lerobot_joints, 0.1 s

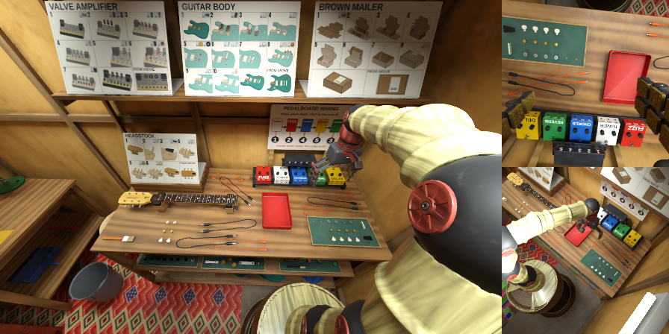R joints 23 -3 14 102 0 67 -23, 466 -179 372, 0 0 -100, 0 100 0, 132. Torso joints 246. Base. Camera 57 181 901, 70 -8 -71, -11 -99 0
{"j1.pos": 22.6, "j2.pos": -3.0, "j3.pos": 13.7, "j4.pos": 102.1, "j5.pos": 0.0, "j6.pos": 67.2, "j7.pos": -22.6, "grip.pos": 100, "t1.pos": 246.4, "forward.pos": 0.0, "left.pos": 0.0, "turn_left.pos": 0.0}

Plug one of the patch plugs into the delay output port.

{"j1.pos": 23.6, "j2.pos": -1.8, "j3.pos": 14.1, "j4.pos": 101.5, "j5.pos": 0.0, "j6.pos": 66.2, "j7.pos": -23.6, "grip.pos": 70, "t1.pos": 246.4, "forward.pos": 0.1, "left.pos": 0.0, "turn_left.pos": 0.0}
